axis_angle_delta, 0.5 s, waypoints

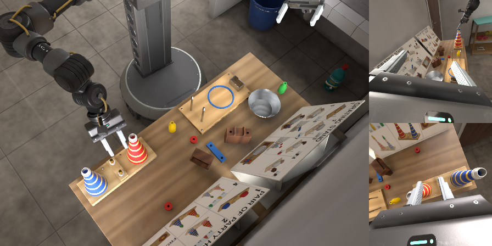R 585 -528 205, 53 -2 -85, -3 -100 0, 39. L 572 201 337, 44 -89 -14, -83 -34 -44, 110. Camera 1007 -595 1190, -34 27 -90, 57 82 3

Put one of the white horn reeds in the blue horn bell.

right position: 0.8 -2.7 -11.3; rotation: -0.04 0.43 0.90 3.1; gripper: 3.6
left position: 0.1 0.0 0.0
